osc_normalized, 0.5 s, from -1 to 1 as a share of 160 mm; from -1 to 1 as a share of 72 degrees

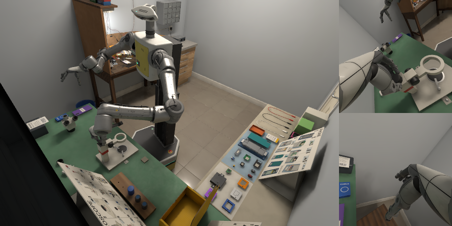R 604 -277 204, 35 -3 -94, 85 -42 32, 104, tips 9 -10 133, 25 112 135, 6 113 135, -11 113 131. L 578 423 186, 1 0 -100, -21 98 0, 27, tips 15 -28 134, 26 -70 135, 5 -72 135, -10 -43 64. Base. Camera 674 1176 956, -46 -64 -62, -84 54 7

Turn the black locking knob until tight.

[0.000, 0.000, 0.000, 0.000, 0.000, 0.000, -1.00, 0.000, 0.000, 0.000, 0.000, 0.000, 0.000, 0.000, 0.000, 0.000, 0.000, 0.000, 0.000, 0.004, -0.001, 0.002, 0.002, 0.004, 0.046, 0.39, -0.004, 0.022, 0.002, 0.001, -0.021, 0.000, 0.001, -0.021, 0.001, 0.000, 0.000, 0.000, 0.000, 0.000, 0.000]
